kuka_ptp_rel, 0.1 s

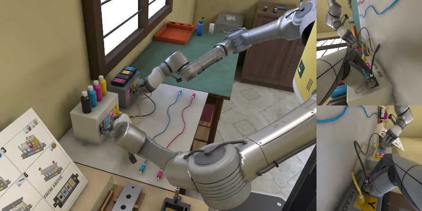R joints 35 49 -58 98 21 -20 -27, 722 -191 62, 81 -7 -59, 8 100 0, 0, tips 17 39 134, 17 61 135, 7 48 68, -11 47 60. L joints 57 46 -86 83 28 6 -26, 759 95 61, 81 -23 -54, 27 96 0, 2, tips 16 -36 134, 19 -59 135, 7 -49 68, -11 -46 60. Torso joints 754. Base. Camera 451 813 727, 14 -80 -58, -98 -20 4

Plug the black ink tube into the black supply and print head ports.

R: PTP_REL {A1 0.28, A2 -0.05, A3 -0.19, A4 -0.38, A5 0.29, A6 0.21, A7 -0.10}
L: PTP_REL {A1 0.18, A2 -0.28, A3 -0.31, A4 -0.61, A5 0.16, A6 0.37, A7 0.04}
L: GRIP(0.0)
